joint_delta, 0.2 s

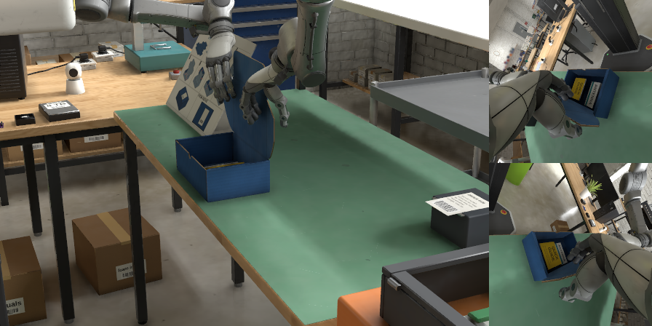R joints 80 33 -120 84 -13 23 49, 557 18 963, 24 16 -96, -56 83 0, 64, tips 12 11 134, 25 91 135, 6 91 135, -11 92 131. L joints 28 48 -33 73 -83 82 58, 557 275 965, 24 -17 -96, 57 82 0, 65, tips 12 -10 134, 25 -92 136, 7 -91 135, -12 -92 131. Torso joints 925. Base. Camera -110 -1514 1477, 35 87 -35, 93 -37 -2

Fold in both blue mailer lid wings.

R489517506547500414528498t500500500i500498500m500499500r500498500 L465511519544494445559491t500491500i500504500m500502500r500502500 B500500500
